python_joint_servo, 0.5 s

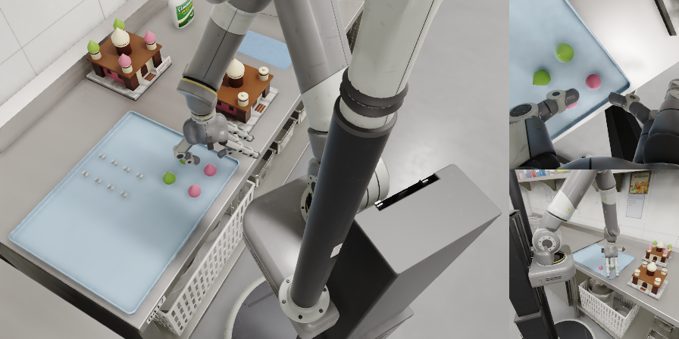R joints 2 31 22 131 -35 27 139, 434 122 64, -1 0 -100, -23 -97 0, 47, tips 0 -37 162, 30 124 157, 0 33 160, -30 125 157. Torso joints 890. Base. Camera -227 360 1031, 49 -28 -83, -49 -87 1
arm.servo_j([0.032, 0.536, 0.376, 2.283, -0.605, 0.468, 2.430])
arm.gripper.move(0.047)
arm.move_thumb(0.000, -0.037, 0.162)
arm.move_index(0.030, 0.124, 0.157)
arm.move_middle(0.000, 0.033, 0.160)
arm.move_ring(-0.030, 0.125, 0.157)
torso.move(0.890)
base.move(0.000, 0.000, 0.000)

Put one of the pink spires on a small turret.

arm.servo_j([-0.006, 0.565, 0.338, 2.282, -0.620, 0.428, 2.471])
arm.gripper.move(0.044)
arm.move_thumb(0.000, -0.036, 0.158)
arm.move_index(0.030, 0.125, 0.157)
arm.move_middle(0.000, 0.034, 0.160)
base.move(0.000, 0.000, 0.001)
